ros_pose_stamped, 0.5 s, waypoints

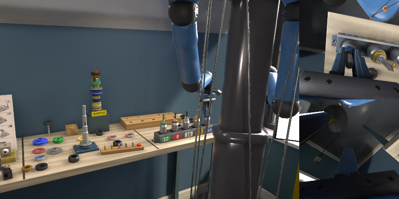R 378 -237 182, 0 0 -100, 8 100 0, 0. L 535 42 125, -11 -8 -99, -59 81 0, 20. Base. Camera -923 202 548, 96 14 -24, 14 -99 2
right_pose: {position: {x: 0.3784, y: -0.2369, z: 0.1820}, orientation: {x: 0.042, y: 0.999, z: -0.001, w: 0.001}}
right_gripper: {position: 0.0000}
left_pose: {position: {x: 0.5350, y: 0.0417, z: 0.1250}, orientation: {x: 0.309, y: -0.948, z: 0.019, w: 0.067}}
left_gripper: {position: 0.0203}
base: {forward: 0.0000, left: 0.0000, turn_left: 0.000}

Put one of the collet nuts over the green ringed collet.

right_gripper: {position: 0.0001}
left_pose: {position: {x: 0.5350, y: 0.0417, z: 0.1352}, orientation: {x: 0.309, y: -0.949, z: 0.018, w: 0.057}}
left_gripper: {position: 0.0303}
base: {forward: 0.0000, left: -0.0001, turn_left: 0.000}
